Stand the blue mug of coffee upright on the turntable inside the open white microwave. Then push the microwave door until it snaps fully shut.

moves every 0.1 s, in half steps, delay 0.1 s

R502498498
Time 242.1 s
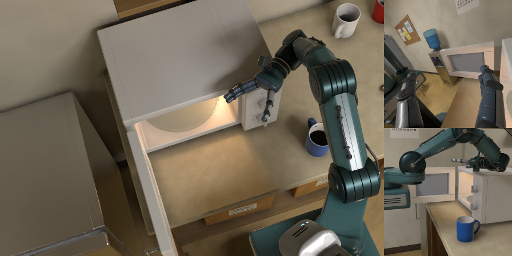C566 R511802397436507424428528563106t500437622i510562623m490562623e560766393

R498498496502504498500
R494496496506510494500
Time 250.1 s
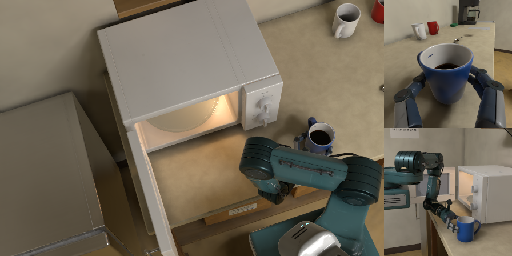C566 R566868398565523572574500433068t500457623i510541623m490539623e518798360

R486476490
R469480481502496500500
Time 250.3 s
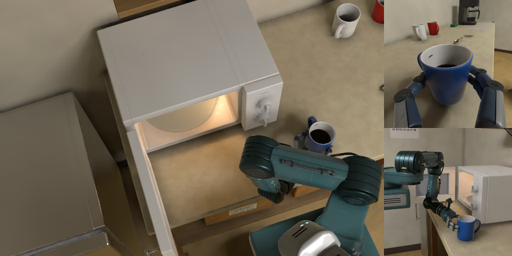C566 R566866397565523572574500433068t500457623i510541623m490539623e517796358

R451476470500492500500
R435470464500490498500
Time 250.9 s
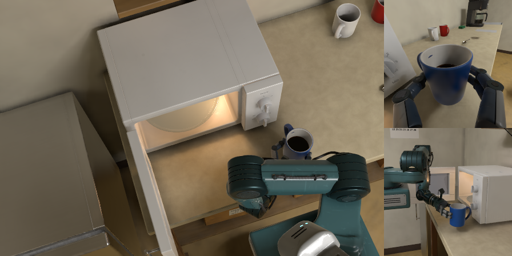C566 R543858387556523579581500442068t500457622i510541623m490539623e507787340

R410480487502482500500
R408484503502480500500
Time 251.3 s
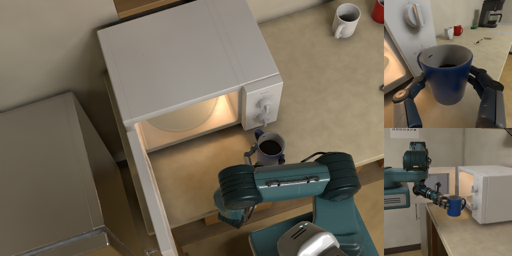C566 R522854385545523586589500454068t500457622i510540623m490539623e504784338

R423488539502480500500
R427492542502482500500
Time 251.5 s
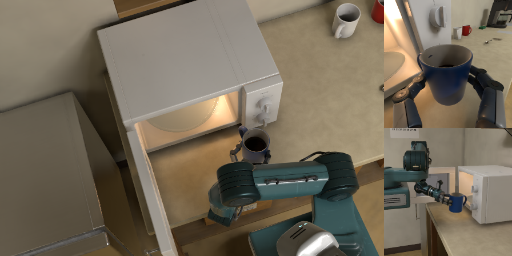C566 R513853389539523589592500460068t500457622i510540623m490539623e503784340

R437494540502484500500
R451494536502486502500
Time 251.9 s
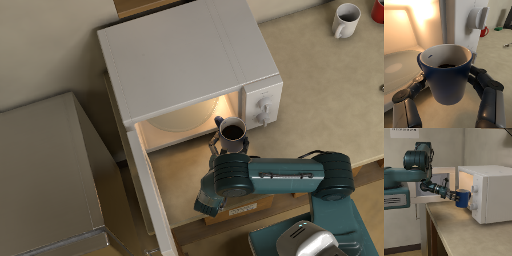C566 R499852398529522593595500470068t500457622i510540623m490539623e501785346

R488496512
hold
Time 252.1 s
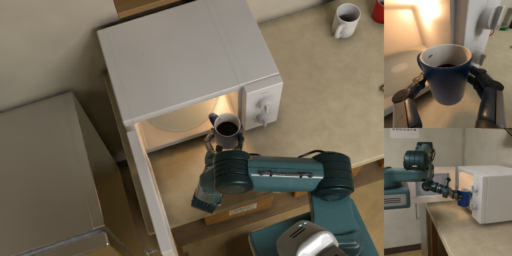C566 R496852400527523594596500472068t500457622i510540623m490539623e501785347

hold
hold
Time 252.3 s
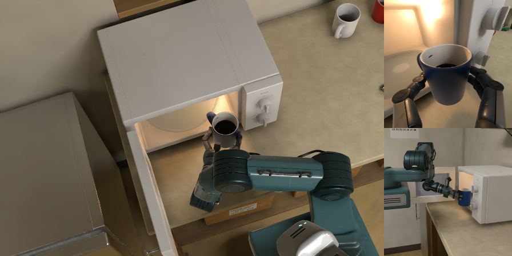C566 R496852400527523594596500472068t500457622i510540623m490539623e501785347

hold
R492498512502494502500
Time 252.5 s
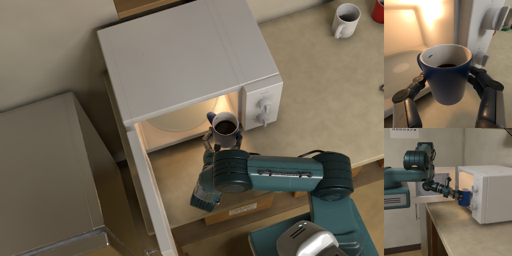C566 R496852400527523594596500473068t500457622i510540623m490539623e501785347

R477496527502490502500
R463496541500488500500
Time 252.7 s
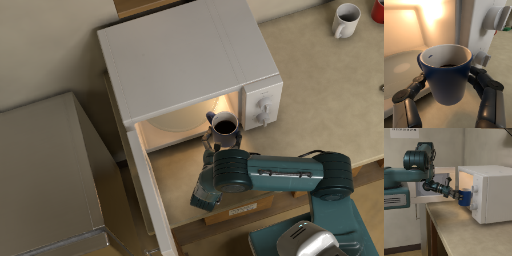C566 R494852402524522595597501475068t500457622i510540623m490539623e501786349

R452498550500486500500
R448498556500484500500
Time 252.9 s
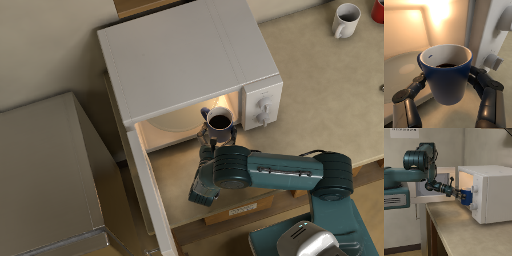C566 R489852407520522595598500480068t500457622i510540623m490539623e501787352

R448496560500482500500
R448496560502482502500
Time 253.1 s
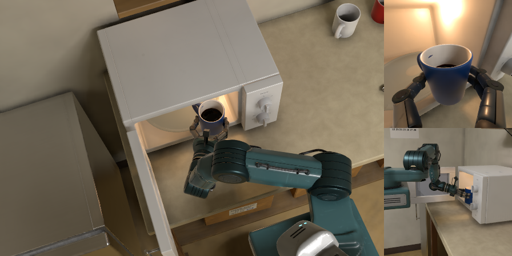C566 R483852414514523596599500485068t500457622i510540623m490539623e501788356

R446498560502482502500
R446500560500480500500
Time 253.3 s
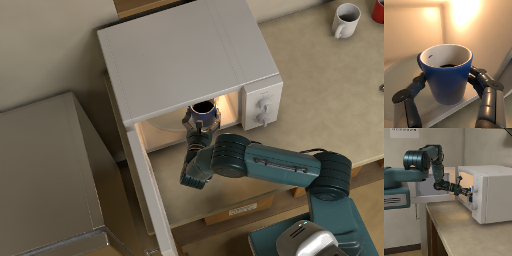C566 R477852421508522597600501491068t500457622i510540623m490539623e501790360

R448502560500480500500
R454502555500482502500
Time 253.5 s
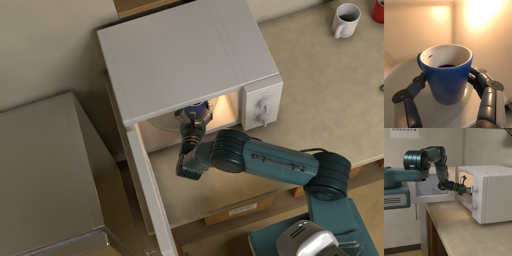C566 R471853428501522597600500498068t500457622i510540623m490539623e501793364

R460500547500484502500
R469502537500486500500
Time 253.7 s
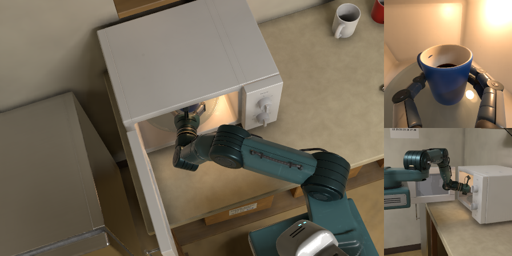C566 R465854435496523597600500504068t500457622i510540623m490539623e501795367

R477504527502488500500
R485506518502492502500
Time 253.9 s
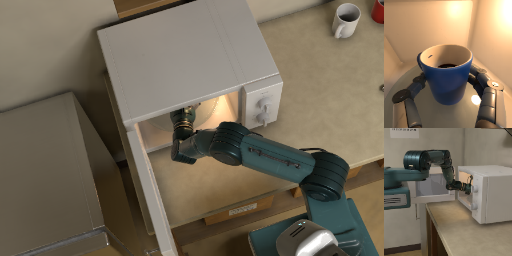C566 R462854439491523597600500509068t500457622i510540623m490539623e501797369

R492508508
R498504502500498500500
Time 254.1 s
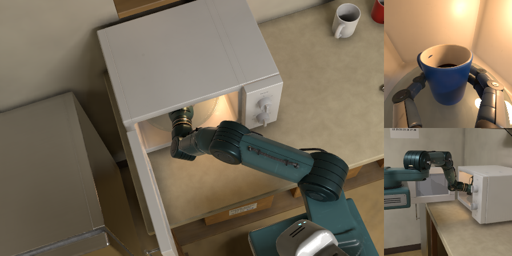C566 R460855440489522597599501511068t500457622i510541623m490539623e501799370

hold
hold
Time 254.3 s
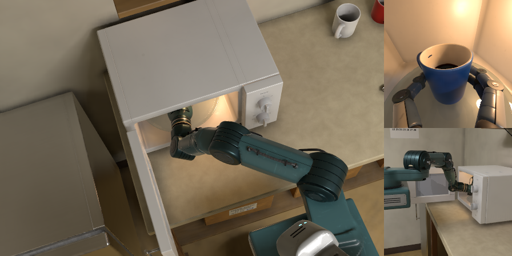C566 R460856440489522597599500511068t500457622i510540623m490539623e501799370

Rt500521498i500483499m500484499
Rt500499500i500500501m500500501
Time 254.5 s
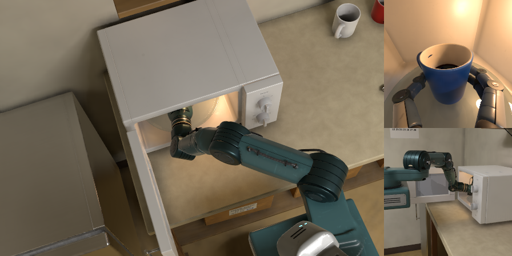C566 R460856441489522597599500512068t500457622i510541623m490539623e501799370

Rt500499500i500501500m500501500
Rt500498500i500503500m500503500
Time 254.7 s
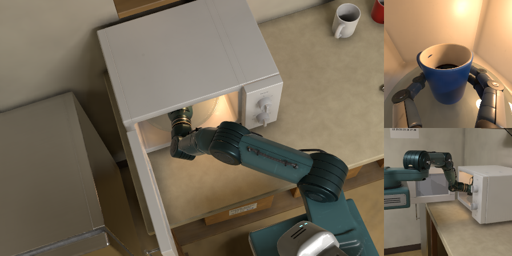C566 R460856441489522597599500512071t500456622i510542623m490540623e501799370

Rt500497500i500503500m500503500
Rt500493500i500507500m500508500
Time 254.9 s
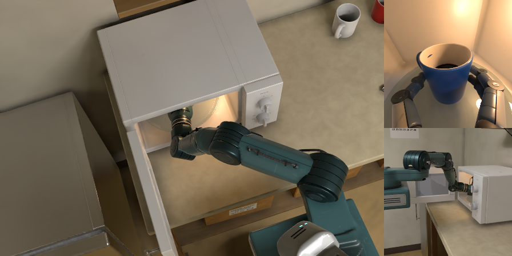C566 R460856441489522597599500512073t500455622i510543623m490542623e501799370

Rt500486500i500515500m500516500
Rt500484500i500514500m500518500
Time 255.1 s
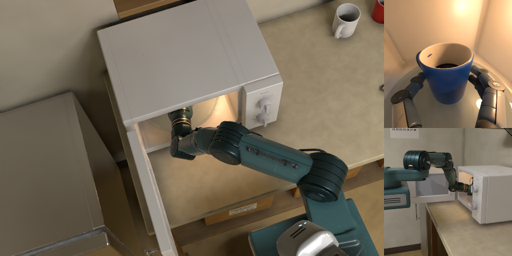C566 R460856441489522597599500512081t500451622i510547624m490546624e501799370

Ri500513499m500514499
hold
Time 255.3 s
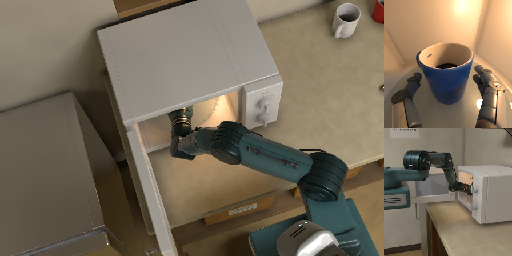C566 R460856441488522597599500512104t500440622i510557624m490558624e501799370

Ri500504500
hold
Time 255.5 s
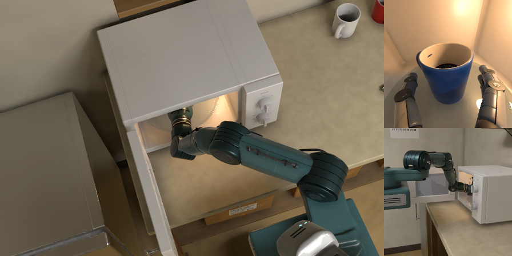C566 R460856441488522597599500512106t500437622i510562623m490562623e501799370

R504500488m500501500
R507500466498500500500
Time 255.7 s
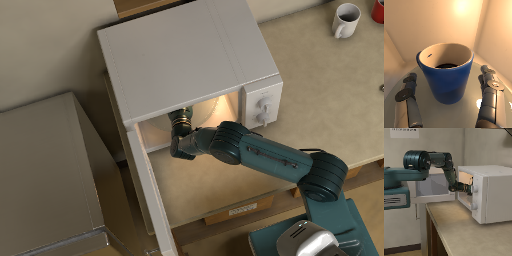C566 R460856440489522597599500512106t500436622i510563623m490562623e501799370

R510498442
R513492418498502500500
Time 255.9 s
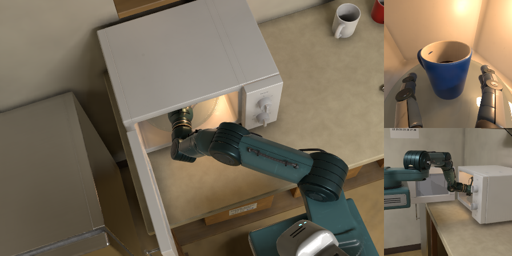C566 R461856436488523597599500512106t500436622i510563623m490563623e500797367

R515480404496502500500e498464444
R517464405496504500500
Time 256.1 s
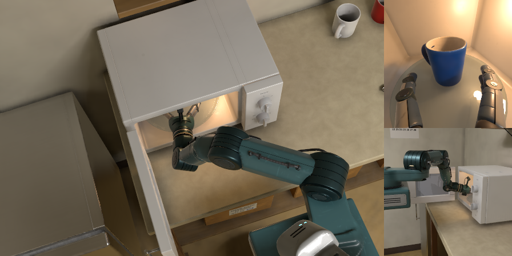C566 R462855426489524596599500512106t500436622i510563623m490563623e500792361

R517448411494504500500
R515434416490504500500
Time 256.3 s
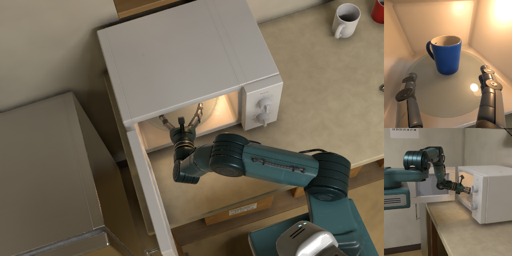C566 R463851416489526596599500511106t500436622i510563623m490563623e501785354

R513424422488504500500
R510418428488502498500
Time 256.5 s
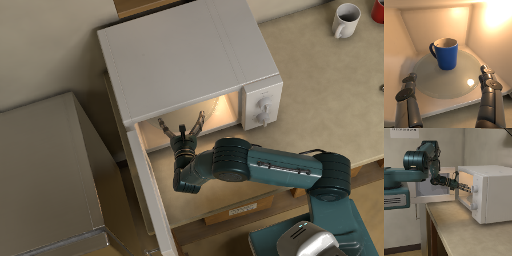C566 R465843407490530595599501510106t500436622i510563623m490563623e503776349

R508416434488502498500
R506420442488502500500
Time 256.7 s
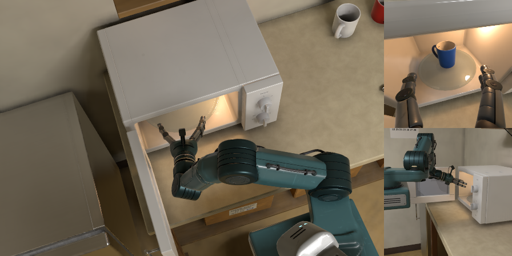C566 R466835399490534593599500510106t500436622i510563623m490563623e507767345

R504432452488502500500
R501446460490500500500
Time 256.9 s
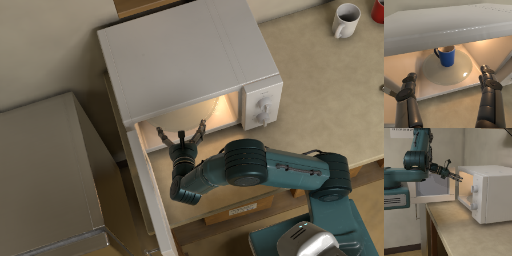C566 R466826393491539592600501510106t500436622i510563623m490563623e511760343

R499464474494500500500
R500484490
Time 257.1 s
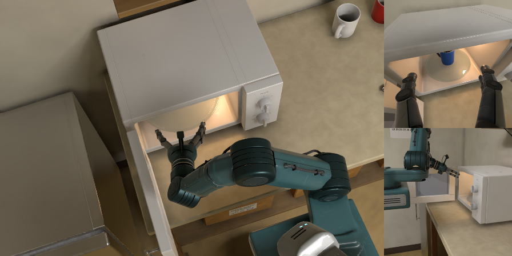C566 R466821389490542590599501510106t500436622i510563623m490563623e513757342

hold
R502498498
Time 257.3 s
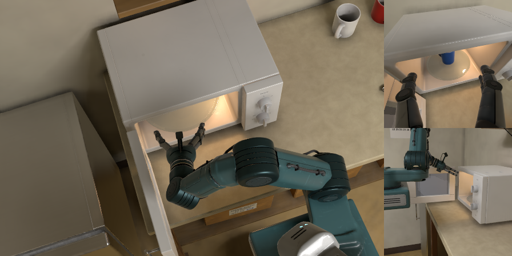C566 R466820389491542590600501510106t500436622i510563623m490563623e513757342

hold
R502488490
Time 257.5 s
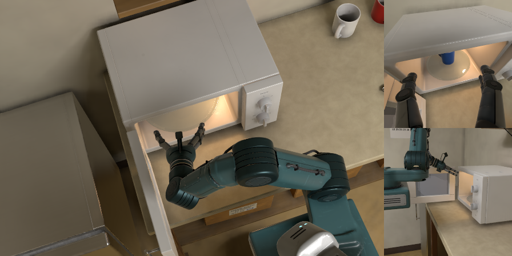C566 R465820389491542590600501509106t500436622i510563623m490563623e513757342

R499468476496500502500
R489450458492500502500
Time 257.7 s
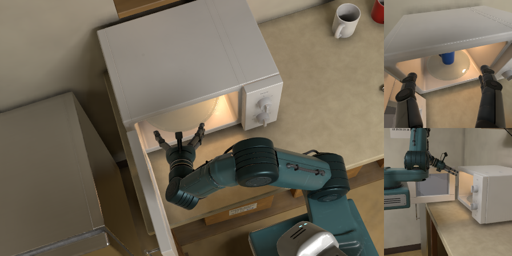C566 R465819387491543590600501509106t500436622i510563623m490563623e514755341

R478438439488498500500
R466438429486496498500
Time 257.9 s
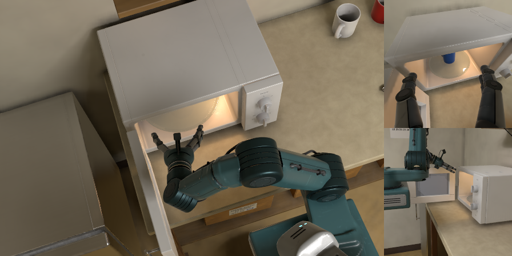C566 R463813382490546588600502510106t500436622i510563623m490563623e516752339

R455448422486496498500
R445460420488494500500
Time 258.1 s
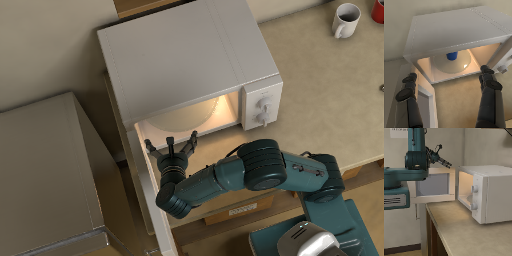C566 R459806373489551585599502511106t500436622i510563623m490563623e514751336

R437470420490492500500
R435480420490492498500
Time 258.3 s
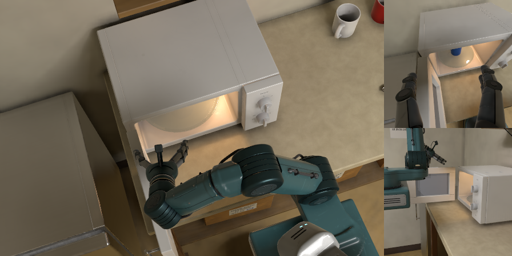C566 R452802364487555582599502514106t500436622i510563623m490563623e510751332

R433488420492494498500
R433496420492492500500
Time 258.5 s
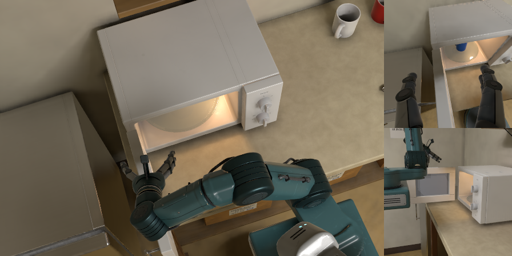C566 R444801356486559580599501516106t500436622i510563623m490563623e503754327

R435504418494492502500
R439514418496492502500
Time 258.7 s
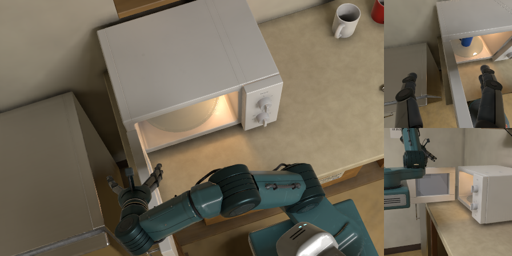C566 R436801346484561577598501519106t500436622i510563623m490563623e497757321

R443526418496492502500
R457540423496492502500
